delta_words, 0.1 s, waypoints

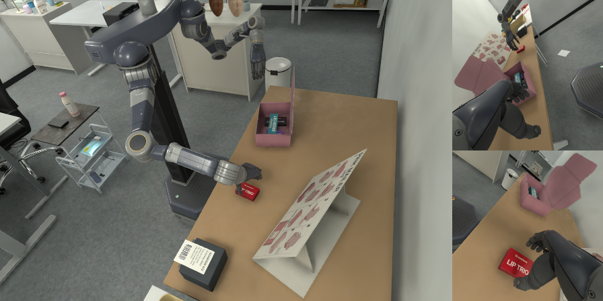R -36 854 624, 0 100 0, 55 0 83, 74, tips 15 2 125, 21 91 125, 4 91 125, -13 91 121, -27 91 109. L 53 741 1242, 0 100 0, 8 0 100, 68, tips 15 -5 125, 20 -88 125, 4 -88 125, -12 -88 121, -27 -90 109. Base. Camera 1694, -10 72 69, 99 13 0

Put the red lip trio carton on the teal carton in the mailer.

R right 1 down 26 away 2 ccw 1 close 10t500508500i500495500m500498500r500495500l500497501 L right 0 cw 1 open 1t500501500i500500500m500500500r500500500l500499500 B500500500
